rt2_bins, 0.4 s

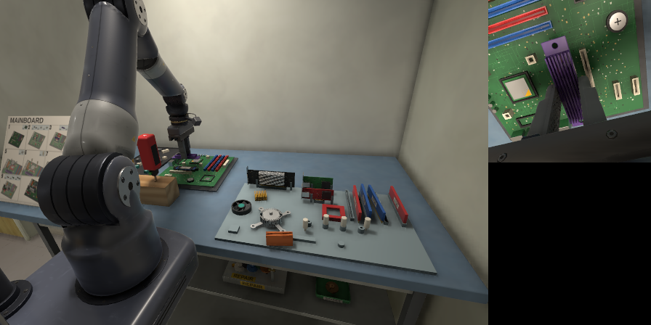R 547 131 91, 0 0 -100, -100 -2 0, 23. Base. Camera -183 -334 424, 86 28 -42, 27 -96 -7

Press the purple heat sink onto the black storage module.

0 133 139 103 126 127 128 255 128 128 128
